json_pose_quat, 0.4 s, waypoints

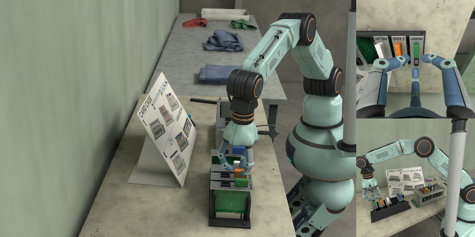R 316 520 1042, 0 -1 -100, 50 86 -1, 30, tips 0 -23 146, 20 12 146, -20 11 146. Base. Camera 408 1546 1668, 7 -90 -42, -100 -8 1
{"arm": {"position": [0.316, 0.520, 1.042], "rotation": [0.001, 0.261, 0.965, -0.006], "gripper": 0.030, "thumb": [0.000, -0.023, 0.146], "index": [0.020, 0.012, 0.146], "middle": [-0.020, 0.011, 0.146]}, "base": [0.000, 0.000, 0.000]}

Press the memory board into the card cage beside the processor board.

{"arm": {"position": [0.316, 0.523, 1.035], "rotation": [0.001, 0.261, 0.965, -0.002], "middle": [-0.020, 0.011, 0.147]}}
